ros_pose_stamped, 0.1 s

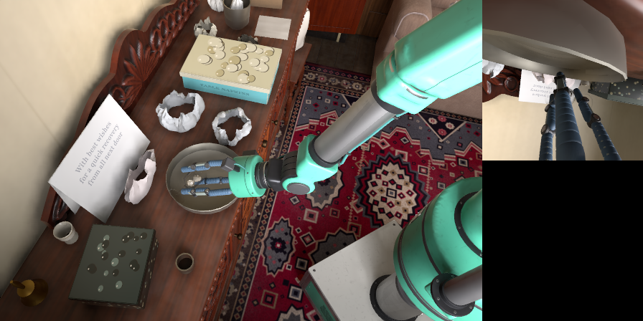R 500 596 73, 56 71 -42, -65 7 -75, 49. Camera 44 699 871, 47 -26 -84, -47 -88 1
pose: {position: {x: 0.5002, y: 0.5958, z: 0.0730}, orientation: {x: -0.681, y: 0.497, z: -0.022, w: 0.537}}
gripper: {position: 0.0494}

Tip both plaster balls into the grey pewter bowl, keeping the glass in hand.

pose: {position: {x: 0.5051, y: 0.5945, z: 0.0709}, orientation: {x: -0.636, y: 0.555, z: 0.020, w: 0.537}}
gripper: {position: 0.0393}
